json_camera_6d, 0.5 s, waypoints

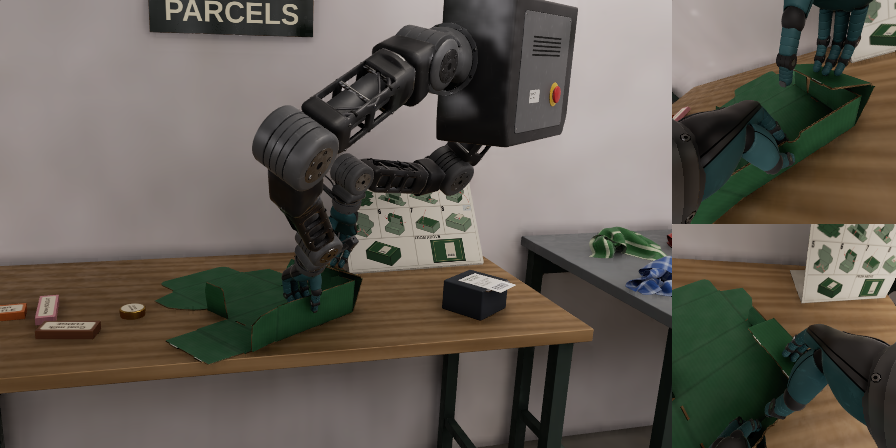R -27 79 1526, -39 92 -1, 26 12 96, 78, tips 15 0 124, 21 93 125, 3 94 125, -15 99 121. L -58 180 1455, 15 90 41, 61 24 -75, 3, tips 17 -36 124, 20 -55 126, 5 -53 124, -13 -51 120. Base. Camera 597, 3 -97 -25
{"right": {"position": [-0.027, 0.079, 1.526], "rotation": [-0.886, -0.368, 0.282, 0.256, 0.120, 0.959], "gripper": 0.078, "thumb": [0.015, 0.000, 0.124], "index": [0.021, 0.093, 0.125], "middle": [0.003, 0.094, 0.125], "ring": [-0.015, 0.099, 0.121]}, "left": {"position": [-0.058, 0.180, 1.455], "rotation": [0.776, -0.361, 0.517, 0.613, 0.239, -0.753], "gripper": 0.003, "thumb": [0.017, -0.036, 0.124], "index": [0.020, -0.055, 0.126], "middle": [0.005, -0.053, 0.124], "ring": [-0.013, -0.051, 0.120]}, "base": [0.000, 0.000, 0.000]}

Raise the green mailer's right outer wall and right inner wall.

{"right": {"position": [0.002, 0.038, 1.537], "rotation": [-0.958, -0.281, 0.058, 0.071, -0.036, 0.997], "gripper": 0.078, "thumb": [0.015, 0.000, 0.124], "index": [0.021, 0.092, 0.125], "middle": [0.004, 0.093, 0.125], "ring": [-0.013, 0.094, 0.121]}, "left": {"position": [-0.061, 0.129, 1.437], "rotation": [0.776, -0.361, 0.518, 0.614, 0.240, -0.752], "gripper": 0.046, "thumb": [0.015, -0.015, 0.124], "index": [0.020, -0.075, 0.125], "middle": [0.005, -0.074, 0.125], "ring": [-0.013, -0.075, 0.121]}, "base": [0.000, 0.000, 0.000]}
